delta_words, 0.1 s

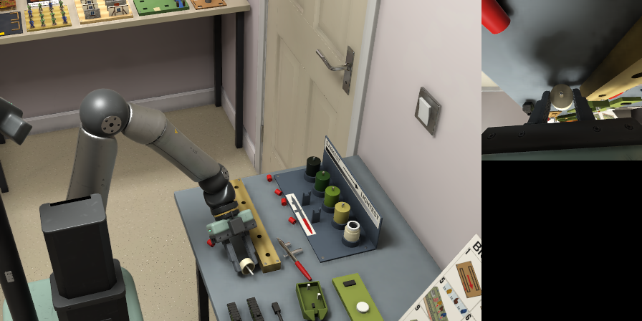R 21 1214 1082, 36 71 -61, 86 0 51, 36. Base. Camera 1241, 1 63 77, 100 -1 0

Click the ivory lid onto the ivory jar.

R right 3 up 17 away 1 tipaway 1 cw 1 close 3 B500500500
